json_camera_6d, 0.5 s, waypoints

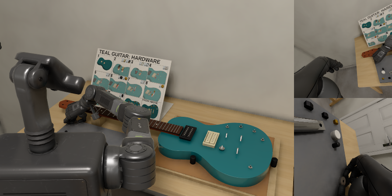R -341 119 1422, -10 57 82, -96 16 -23, 9, tips 17 29 106, 18 62 107, 7 43 74, -10 40 66, -22 39 59. L -521 -151 981, 3 86 51, -1 51 -86, 96, tips 15 12 123, 21 -106 124, 4 -106 125, -13 -107 122, -28 -104 102. Base. Camera 817, -2 -86 -51
{"right": {"position": [-0.341, 0.119, 1.422], "rotation": [0.261, 0.806, -0.531, -0.960, 0.159, -0.231], "gripper": 0.009, "thumb": [0.017, 0.029, 0.106], "index": [0.018, 0.062, 0.107], "middle": [0.007, 0.043, 0.074], "ring": [-0.010, 0.040, 0.066], "little": [-0.022, 0.039, 0.059]}, "left": {"position": [-0.521, -0.151, 0.981], "rotation": [0.999, -0.025, -0.021, -0.006, 0.514, -0.858], "gripper": 0.096, "thumb": [0.015, 0.012, 0.123], "index": [0.021, -0.106, 0.124], "middle": [0.004, -0.106, 0.125], "ring": [-0.013, -0.107, 0.122], "little": [-0.028, -0.104, 0.102]}, "base": [0.000, 0.000, 0.000]}

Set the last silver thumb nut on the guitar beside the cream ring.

{"right": {"position": [-0.340, 0.110, 1.418], "rotation": [0.262, 0.805, -0.532, -0.960, 0.160, -0.230], "gripper": 0.000, "thumb": [0.018, 0.034, 0.104], "index": [0.019, 0.058, 0.106], "middle": [0.007, 0.043, 0.069], "ring": [-0.010, 0.040, 0.060], "little": [-0.020, 0.040, 0.055]}, "left": {"position": [-0.521, -0.151, 0.981], "rotation": [1.000, -0.023, -0.021, -0.006, 0.514, -0.857], "gripper": 0.096, "thumb": [0.015, 0.012, 0.123], "index": [0.021, -0.106, 0.124], "middle": [0.004, -0.106, 0.125], "ring": [-0.013, -0.107, 0.122], "little": [-0.028, -0.104, 0.102]}, "base": [0.000, 0.000, 0.000]}
